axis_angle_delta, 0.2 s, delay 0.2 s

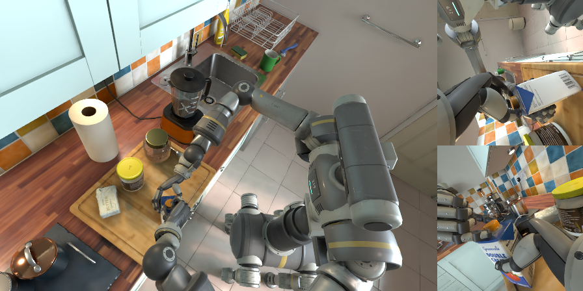R 616 78 94, -24 91 -33, 96 27 4, 49, tips 13 7 105, 18 68 105, 4 68 105, -10 68 102, -23 64 92. L 610 83 153, 49 -65 -58, 80 60 0, 17, tips 13 -19 104, 13 -60 106, 6 -37 62, -8 -34 55, -18 -33 50. Camera 590 313 820, -13 -58 -81, -97 -8 21

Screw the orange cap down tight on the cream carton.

right position: 0.0 -0.1 -0.3; rotation: -0.62 0.75 -0.24 0.4; gripper: 3.4; thumb: -0.1 2.1 -0.2; index: 0.0 -1.0 -0.1; middle: 0.0 -0.5 -0.1; ring: 0.0 -0.2 0.0; little: 0.0 0.0 0.0
left position: 0.2 0.1 -0.1; rotation: 0.00 0.01 -1.00 2.5; gripper: 0.0; thumb: 0.1 -1.3 -0.3; index: 0.2 1.5 -0.4; middle: 0.0 -0.1 0.0; ring: 0.0 0.0 0.0; little: 0.1 0.0 0.0
